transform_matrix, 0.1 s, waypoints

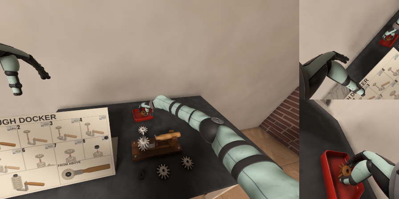R 719 -56 36, 15 16 -98, 68 70 21, 35, tips 13 14 105, 20 62 106, 6 63 105. L 490 275 396, 0 0 -100, -100 0 0, 81, tips 13 10 103, 18 -89 104, 3 -90 105. Base. Camera 186 -12 531, 81 -13 -58, -14 -99 3
right matrix: -0.719 0.680 0.146 0.719 0.695 0.702 0.155 -0.056 0.003 0.213 -0.977 0.036; gripper: 0.035; thumb: 0.013 0.014 0.105; index: 0.020 0.062 0.106; middle: 0.006 0.063 0.105
left matrix: 0.002 -1.000 -0.002 0.490 -1.000 -0.002 -0.003 0.275 0.003 0.002 -1.000 0.396; gripper: 0.081; thumb: 0.013 0.010 0.103; index: 0.018 -0.089 0.104; middle: 0.003 -0.090 0.105
base: 0.000 0.000 0.000

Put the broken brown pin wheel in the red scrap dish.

right matrix: -0.718 0.680 0.148 0.719 0.696 0.701 0.154 -0.056 0.001 0.213 -0.977 0.031; gripper: 0.020; thumb: 0.013 0.019 0.104; index: 0.019 0.060 0.105; middle: 0.006 0.060 0.104
left matrix: 0.001 -1.000 -0.001 0.489 -1.000 -0.001 0.000 0.276 0.000 0.001 -1.000 0.396
